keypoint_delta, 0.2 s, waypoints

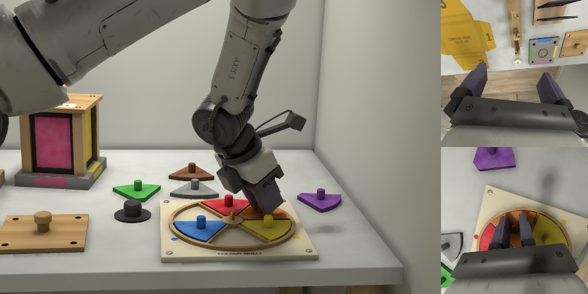R 84 382 1013, 42 87 27, 55 -1 -84, 20. L -564 131 972, 2 100 1, 98 -1 -18, 94. Camera 420, 1 28 96, 100 -3 0

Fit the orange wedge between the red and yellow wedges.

R500501500490500514508500487 L500500500
